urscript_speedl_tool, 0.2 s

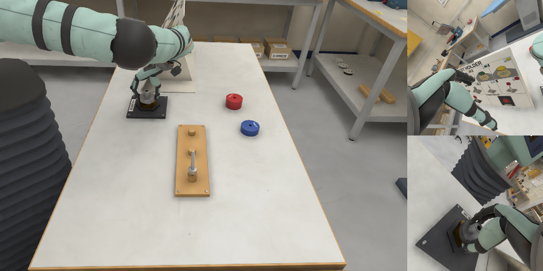R -153 481 760, 0 100 0, -100 0 0, 40, tips 12 14 104, 20 67 105, 5 67 105. L -222 193 910, 0 100 0, -74 0 -67, 81, tips 13 10 103, 18 -89 104, 3 -90 105. Base. Camera 525, 3 64 77, 100 -5 0

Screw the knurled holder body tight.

speedl(in_tool([0.007, -0.001, 0.005, 0.04, -0.01, 2.06]), a=5) # right
rq_move(175) # right
set_thumb([-0.002, -0.013, 0.005]) # right
set_index([0.002, 0.009, -0.001]) # right
set_middle([0.000, 0.005, 0.004]) # right
speedl(in_tool([0.001, 0.002, -0.001, 0.00, 0.00, 0.00]), a=5) # left
rq_move(0) # left
set_thumb([0.000, 0.000, 0.000]) # left
set_index([0.000, 0.000, 0.000]) # left
set_middle([0.000, 0.000, 0.000]) # left
set_base([0.000, 0.000, 0.00])
